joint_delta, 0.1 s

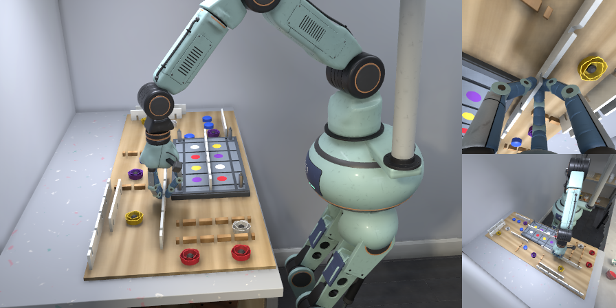R joints -15 40 93 -2 40 17, 514 146 50, 0 0 -100, 100 0 0, 1, tips 0 -12 146, 4 4 145, -6 4 144. Torso joints 300. Base. Camera 448 1194 685, -9 -89 -45, -99 11 0

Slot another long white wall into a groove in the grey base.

R500495500500505500555t500540465i461475444m540476448 B500500500
